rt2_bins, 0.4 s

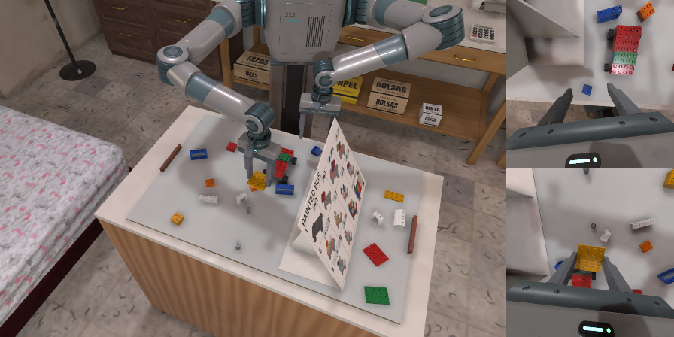R 671 -176 963, 1 -1 -100, -49 -87 0, 63. L 497 24 987, 1 -1 -100, -19 -98 1, 86. Base. Camera 1431 -173 1876, -66 -2 -75, -1 100 -2

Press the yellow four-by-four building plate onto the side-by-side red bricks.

0 78 165 126 128 128 143 150 118 201 128 128 130 188 84 128 128 128
